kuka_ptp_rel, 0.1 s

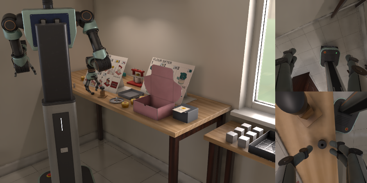R joints -32 13 120 11 -87 -103, 243 -281 38, 0 0 -100, -33 95 0, 44, tips 0 -31 145, 12 30 146, -12 30 146. L joints 13 -5 101 -5 -114 89, 472 212 159, 0 0 -100, 0 -100 0, 126, tips 0 75 145, 12 -74 147, -12 -74 147. Torso joints 901. Base. Camera -2021 75 796, 90 -29 -32, -31 -95 -1

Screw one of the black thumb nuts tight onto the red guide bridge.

R: PTP_REL {A1 0.22, A2 -0.33, A3 -1.09, A4 -0.24, A5 0.83, A6 -0.35}
R: GRIP(43.9)
